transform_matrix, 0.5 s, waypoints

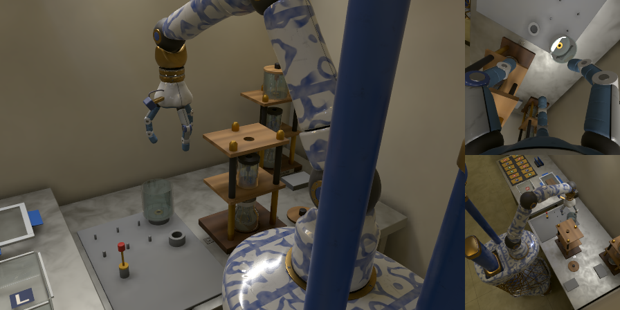R 540 68 277, -1 -1 -100, 100 -2 -1, 92, tips 0 -55 147, 46 27 147, -46 27 147. Base. Camera -299 462 676, 75 -51 -43, -55 -84 3
matrix: 0.024 1.000 -0.014 0.540 1.000 -0.024 -0.015 0.068 -0.015 -0.014 -1.000 0.277; gripper: 0.092; thumb: 0.000 -0.055 0.147; index: 0.046 0.027 0.147; middle: -0.046 0.027 0.147
base: 0.000 0.000 0.000

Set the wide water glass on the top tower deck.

matrix: 0.011 1.000 -0.006 0.596 1.000 -0.011 -0.002 0.103 -0.002 -0.006 -1.000 0.148; gripper: 0.102; thumb: 0.000 -0.059 0.146; index: 0.051 0.029 0.146; middle: -0.051 0.029 0.147
